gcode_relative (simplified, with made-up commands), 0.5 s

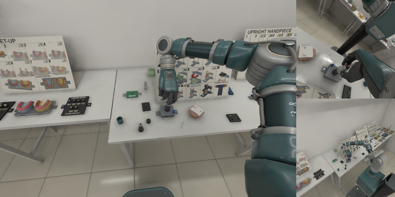R 471 -141 112, -5 1 -100, -100 5 5, 17, tips 15 30 124, 24 62 125, 6 61 125, -10 40 62, -21 40 55. Base. Head -6 49. Camera 132 -10 520, 65 -6 -75, -10 -100 0

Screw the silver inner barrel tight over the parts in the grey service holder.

G91 G1 X-0.6 Y0.2 Z-0.4 A-0.4 B0.0 C-56.6 S1.0
M100 (thumb) 0.3 5.7 -2.0
M100 (index) 0.1 -1.4 0.0
M100 (middle) -0.8 -3.1 -1.2
M100 (ring) 0.1 0.4 -3.8
M100 (little) -0.7 0.4 -2.7
